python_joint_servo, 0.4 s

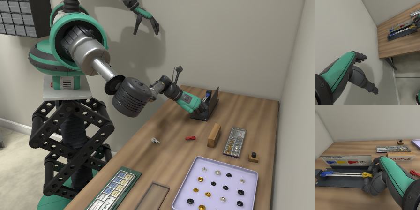R joints 49 63 -73 119 4 -70 145, 525 -237 38, 55 33 -77, 52 -86 0, 13, tips 17 27 107, 17 67 108, 6 44 70, -10 41 62, -22 40 57. L joints 1 117 24 132 101 -52 36, 421 201 306, 0 1 -100, -94 34 0, 96, tips 15 12 123, 21 -106 124, 4 -106 125, -13 -107 122, -28 -104 102. Torso joints 241. Base. Camera -6 -1142 597, 30 83 -46, 94 -35 -1
right.servo_j([0.857, 1.095, -1.277, 2.076, 0.076, -1.230, 2.539])
right.gripper.move(0.013)
right.move_thumb(0.017, 0.027, 0.107)
right.move_index(0.017, 0.067, 0.108)
right.move_middle(0.006, 0.044, 0.070)
right.move_ring(-0.010, 0.041, 0.062)
right.move_little(-0.022, 0.040, 0.057)
left.servo_j([0.025, 2.048, 0.425, 2.305, 1.756, -0.916, 0.625])
left.gripper.move(0.096)
left.move_thumb(0.015, 0.012, 0.123)
left.move_index(0.021, -0.106, 0.124)
left.move_middle(0.004, -0.106, 0.125)
left.move_ring(-0.013, -0.107, 0.122)
left.move_little(-0.028, -0.104, 0.102)
torso.move(0.241)
base.move(0.000, 0.000, 0.000)

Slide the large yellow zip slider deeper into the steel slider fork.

right.servo_j([0.970, 1.060, -1.266, 2.076, 0.389, -1.471, 2.172])
right.move_index(0.017, 0.066, 0.108)
right.move_middle(0.006, 0.044, 0.074)
right.move_ring(-0.010, 0.041, 0.065)
right.move_little(-0.022, 0.040, 0.059)
base.move(0.000, 0.000, 0.001)
